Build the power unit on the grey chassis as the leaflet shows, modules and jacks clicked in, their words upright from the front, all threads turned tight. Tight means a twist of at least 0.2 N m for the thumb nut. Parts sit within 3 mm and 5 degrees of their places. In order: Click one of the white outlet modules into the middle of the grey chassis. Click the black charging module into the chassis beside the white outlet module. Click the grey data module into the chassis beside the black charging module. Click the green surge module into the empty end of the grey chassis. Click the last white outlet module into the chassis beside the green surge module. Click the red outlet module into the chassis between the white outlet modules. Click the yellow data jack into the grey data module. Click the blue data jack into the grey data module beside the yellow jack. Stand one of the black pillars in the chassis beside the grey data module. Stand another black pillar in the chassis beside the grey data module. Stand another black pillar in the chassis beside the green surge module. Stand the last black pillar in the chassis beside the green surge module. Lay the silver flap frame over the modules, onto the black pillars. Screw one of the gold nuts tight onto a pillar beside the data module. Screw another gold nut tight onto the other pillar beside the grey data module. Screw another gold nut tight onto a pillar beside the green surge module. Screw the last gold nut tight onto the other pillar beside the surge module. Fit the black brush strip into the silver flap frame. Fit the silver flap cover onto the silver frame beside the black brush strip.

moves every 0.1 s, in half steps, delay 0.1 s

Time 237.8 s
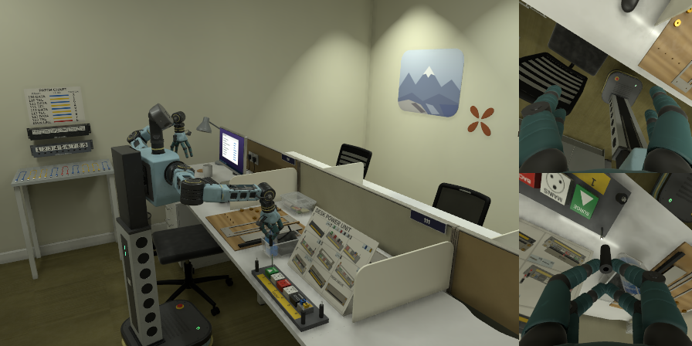C516 R512683644514597522417499556009t519488631i519513631m481506628r481494628e433618606 L378631819500600501583500444112t519566631i519434631m481434631r481566631e311611827

hold
R497502499
hold
hold
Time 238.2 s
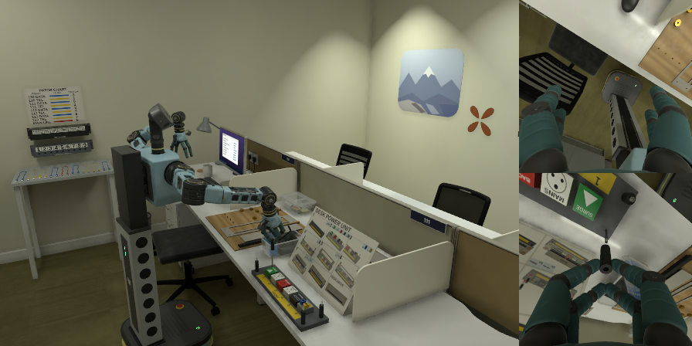C516 R513686643514597521418500557009t519488631i519513631m481506628r481494628e435618606 L378631819500600501583500444112t519566631i519434631m481434631r481566631e311611827

hold
hold
hold
R496498501
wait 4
R497510499501500502500
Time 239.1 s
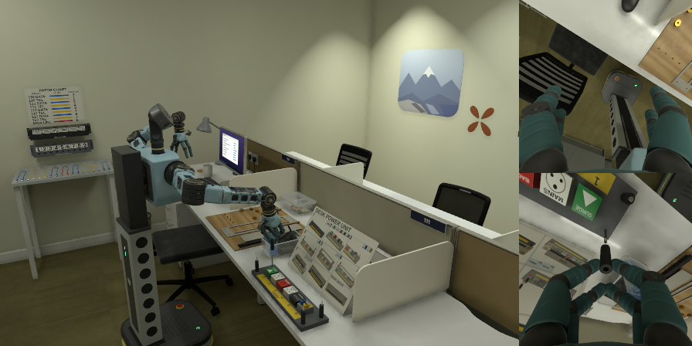C516 R513686644515597521418500557009t519488631i519513631m481506628r481494628e434618606 L378631819500600501583501444112t519566631i519434631m481434631r481566631e311611827

R497518499
R497526499
R498526501501500502500
R498522501
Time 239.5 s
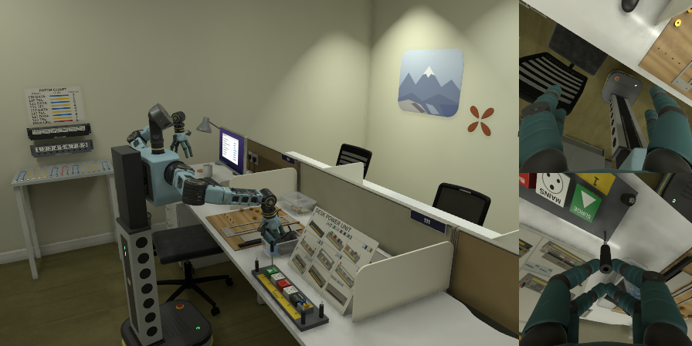C516 R513689644514597522418499557009t519488631i519513631m481506628r481494628e435618607 L378631819500600501583500444112t519566631i519434631m481434631r481566631e311611827

R496516500
R497514499
R497514499
R497520499
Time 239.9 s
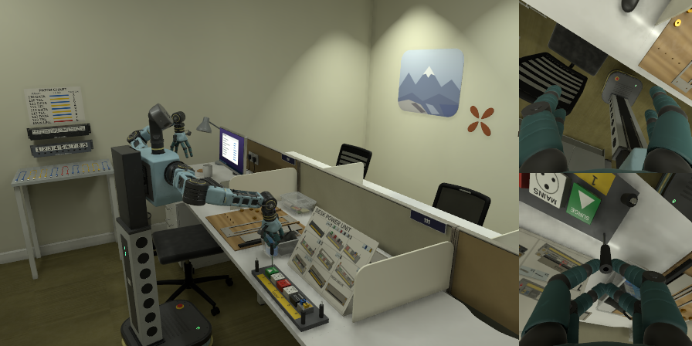C516 R513692644513597522418498557009t519488631i519513631m481506628r481494628e436619607 L378631819500600501583500444112t519566631i519434631m481434631r481566631e311611827

R497528499
R497538499
R498546501
R498556501
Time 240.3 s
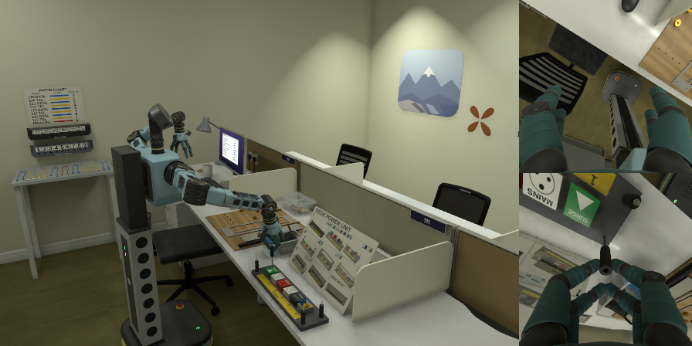C516 R512696644513597522418498557009t519488631i519513631m481506628r481494628e437619607 L378631819500600501583500444112t519566631i519434631m481434631r481566631e311611827

R500556500
R497548499
R497538499
R497528499
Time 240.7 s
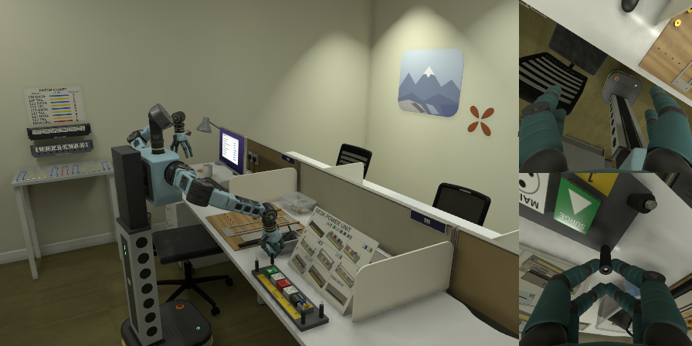C516 R513705644513597522418498557009t519488631i519513631m481506628r481494628e440620608 L378631819500600501583500444112t519566631i519434631m481434631r481566631e311611827

R497520499
hold
R497506499
hold
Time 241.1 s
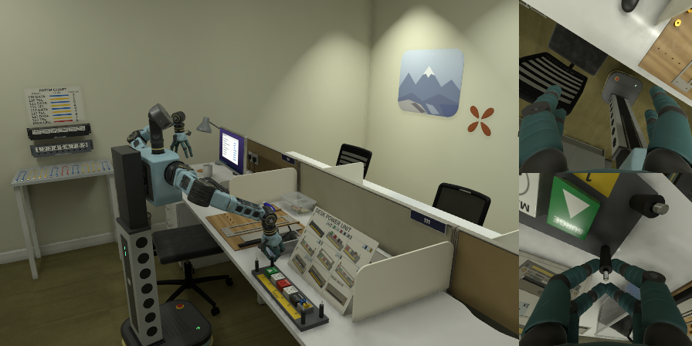C516 R513709644513597522418498557009t519488631i519513631m481506628r481494628e441620609 L378631819500600501583500444112t519566631i519434631m481434631r481566631e311611827

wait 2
Rt500510496i500483492m500490495r500510495
Rt500503499i500494498m500497499r500503499
Rt500499500i500501500m500501500r500499500
Rt500497500i500503500m500503500r500497500
Rt500495500i500505500m500505500r500495500
Rt500492500i500508500m500510501r500490501
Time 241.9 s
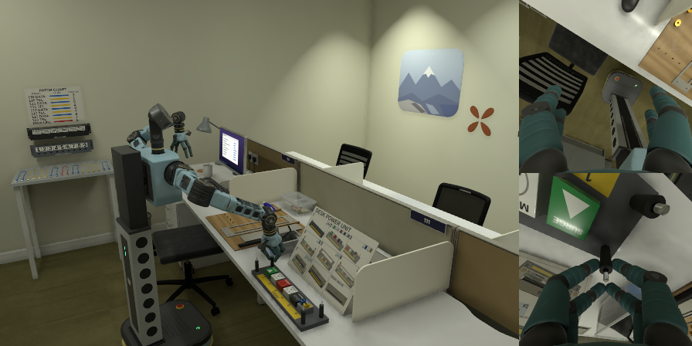C516 R513709644513597522418498557014t519485631i519516631m481508629r481492629e441620609 L378631819500600501583501444112t519566631i519434631m481434631r481566631e311611827

Rt500495500i500505500m500510502r500490502
Rm500509502r500491502
hold
hold
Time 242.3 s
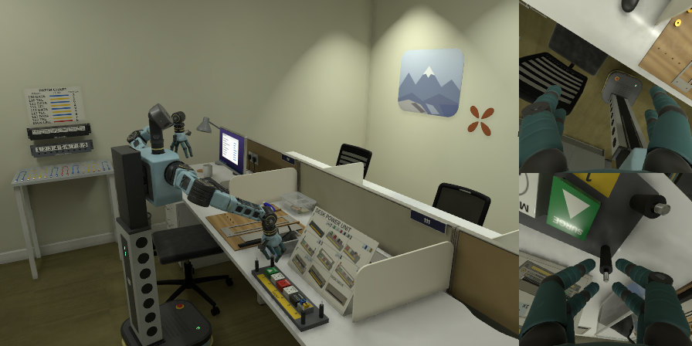C516 R513709644513597522418498557025t519479631i519521631m481518630r481482630e441620609 L378631819500600501583501444112t519566631i519434631m481434631r481566631e311611827

hold
Rm500501500r500499500
R498496501
R498486501
R498474501
R497458499e484502491
R497446499
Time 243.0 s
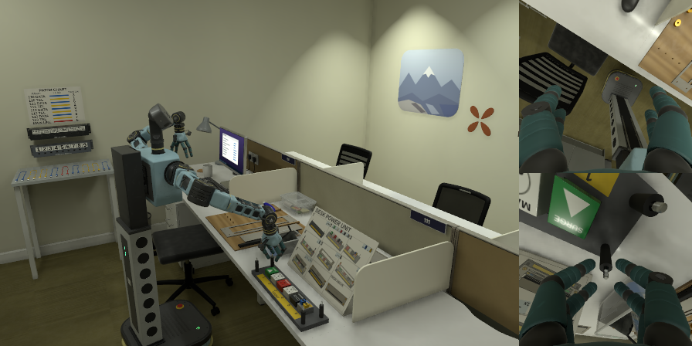C516 R513707644513597522418498557025t519479631i519521631m481520631r481480631e441620609 L378631819500600501583501444112t519566631i519434631m481434631r481566631e311611827

R497442499
R498446501
R498462501
hold
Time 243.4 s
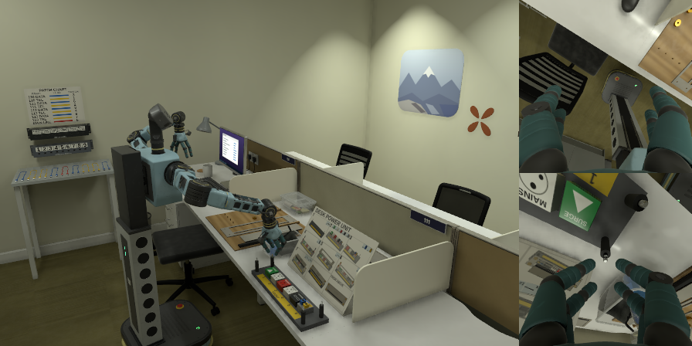C516 R513699644513597522418498557025t519479631i519521631m481520631r481480631e438620608 L378631819500600501583501444112t519566631i519434631m481434631r481566631e311611827

hold
hold
hold
Rm500501500r500499500
Rt500493502i500506502m500507502r500493502
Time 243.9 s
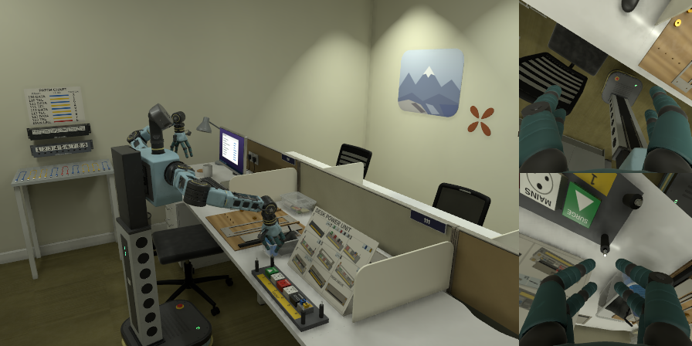C516 R513697644513597522418498557025t519479631i519521631m481520631r481480631e437620607 L378631819500600501583501444112t519566631i519434631m481434631r481566631e311611827

Rt500479504i500521504m500522504r500478504
Rt500467502i500536502m500536502r500464502
Rt500463498i500539498m500538498r500461498
Rt500473496m500528496
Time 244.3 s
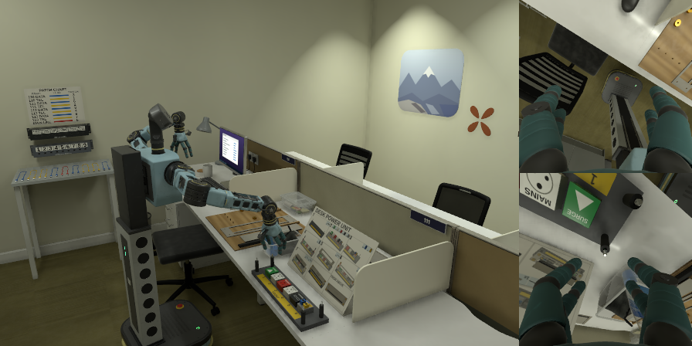C516 R513697644513597522418498557074t519454635i519544635m481544635r481456635e437620607 L378631819500600501583501444112t519566631i519434631m481434631r481566631e311611827

Rt500486497
hold
hold
R482498503t500505500i500495500m500494500r500506500
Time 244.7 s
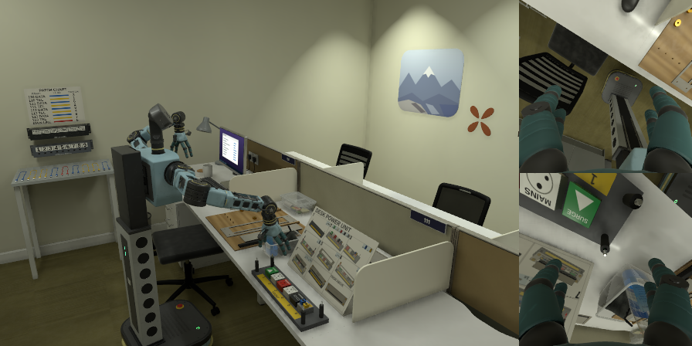C516 R513697644513597522418498557112t519434631i519565631m481565631r481435631e437620607 L378631819500600501583501444112t519566631i519434631m481434631r481566631e311611827

R464498507t500512500i500488500m500488500r500512500
R440498512m500488500r500512500
R425498516t500510500i500490500m500489500r500511500
R417500519t500511500i500490500m500489500r500511500
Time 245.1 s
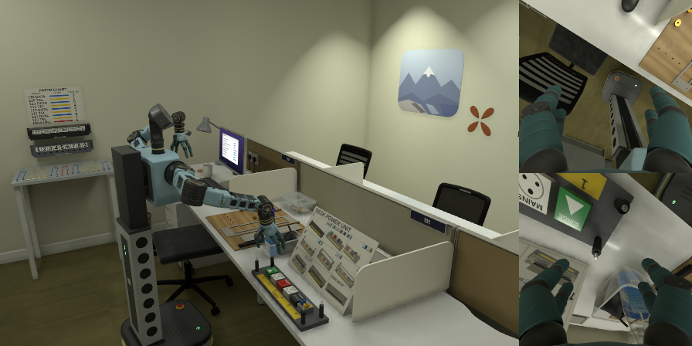C516 R508697645513597522418499557093t519445631i519555632m481554631r481446631e434619606 L378631819500600501583501444112t519566631i519434631m481434631r481566631e311611827

R420500520t500511497i500490498m500488495r500511495
R429500517t500510492i500490494m500489490r500511490
R445500513t500514484i500488487m500484484r500515484
R464500507t500513487i500486487m500488489r500512489
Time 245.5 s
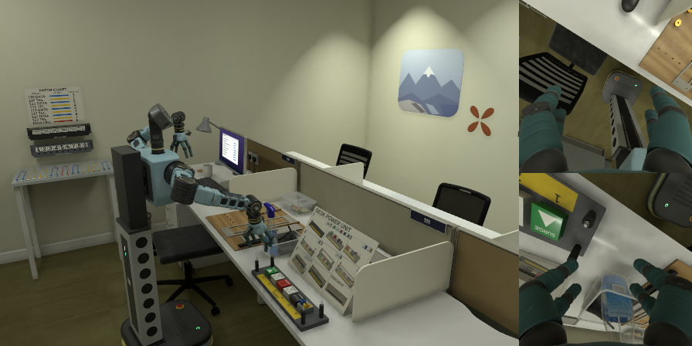C516 R496697648514597521418499557068t519459627i519543629m481541626r481459626e426616604 L378631819500600501583501444112t519566631i519434631m481434631r481566631e311611827

Rt500503500i500493499m500495500r500505500
R492498501t500501498i500497495m500497495r500504495
Rt500503495i500497494m500497495r500504495
Rt500503494i500498494m500497494r500503494
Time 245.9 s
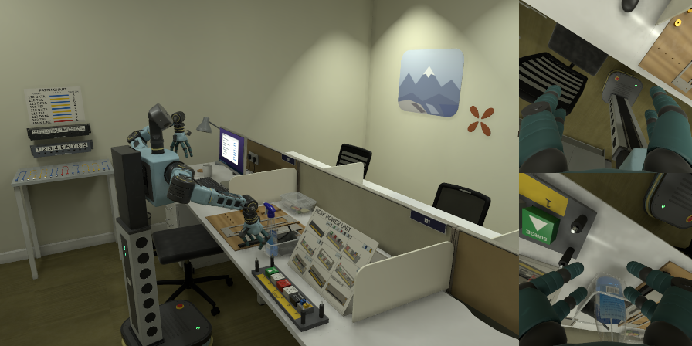C516 R493697649513597522418498557050t519467619i519533621m481531618r481469618e423615604 L378631819500600501583501444112t519566631i519434631m481434631r481566631e311611827

Rt500503496i500496494m500498497r500502497
Rt500503499i500496499m500495498r500505498 B500500499
Rt500502499i500498499m500498499r500502499 B499500489
Rt500500499i500499498m500501499r500499499 B497500472
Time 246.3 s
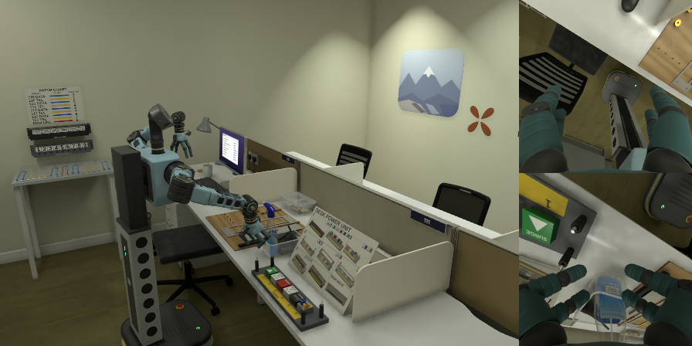C516 R492697648513597522418498557041t519472614i519529615m481527613r481473613e423615603 L378631819500600501582500443112t519566631i519434631m481434631r481566631e311611827

Ri500500498m500502500 B494500454
Rr500498500 B493500447
B494500450
B496500464
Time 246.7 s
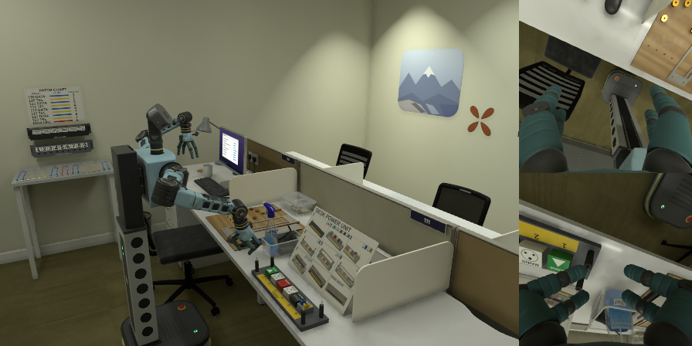C516 R482697631516597520426498567041t519471613i519529613m481528613r481471613e409615596 L390631815500600501575500434112t519566631i519434631m481434631r481566631e322611831

hold
hold
hold
hold
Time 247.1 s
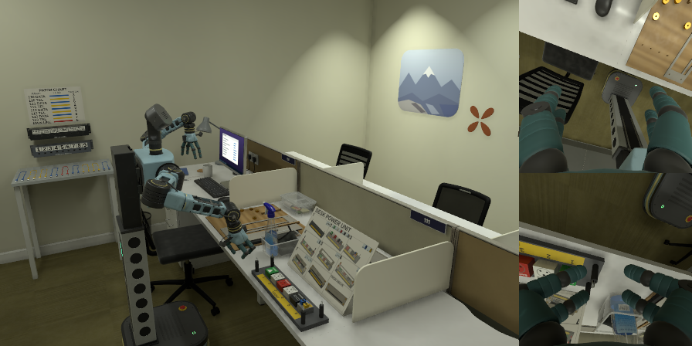C516 R478697626517597519429498570041t519471613i519529613m481528613r481471613e401615593 L395631813500600501572501430112t519566631i519434631m481434631r481566631e330611832

hold
R497500503
R495500521
R493500543498502501500
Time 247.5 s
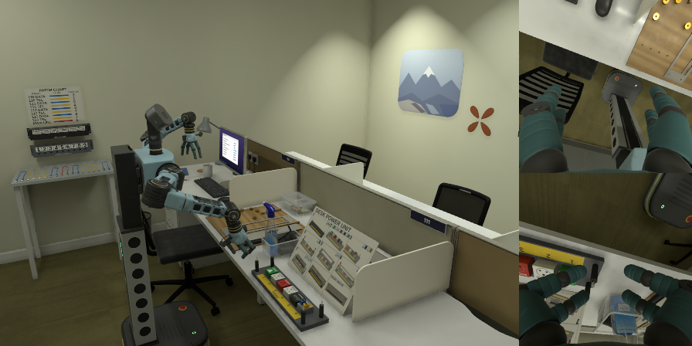C516 R478697626516597519429498570041t519471613i519529613m481528613r481471613e401615593 L394631813500600501572500430112t519566631i519434631m481434631r481566631e329611832

R491500576497506503500
R490500607495508504500
R495500637495510504500
R501502658494512507500
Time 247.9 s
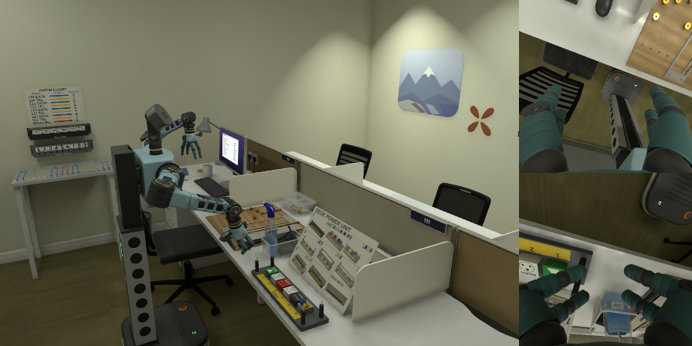C516 R477697638515597517431499572041t519471613i519529613m481528613r481471613e405614593 L394631813500600501572501430112t519566631i519434631m481434631r481566631e329611832

R502502671494514507500
R498502677494514507500
R486502679496514506500
R472500678496514506500
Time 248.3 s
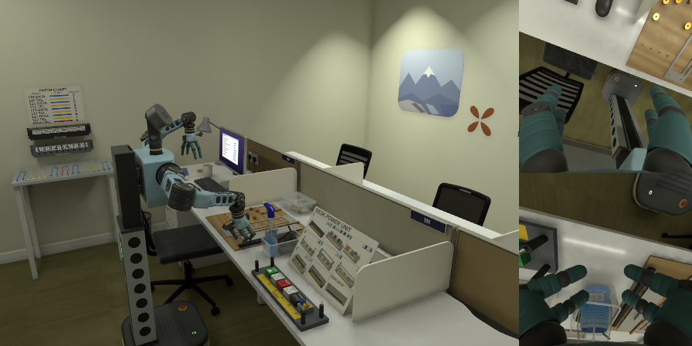C516 R478698663513598512436499577041t519471613i519529613m481528613r481471613e424620597 L395631813500600501572501430112t519566631i519434631m481434631r481566631e329611832

R456500674496514506500e639556598
R450500670494514507500e634552618
R464502668494514507500
R492502668494514507500
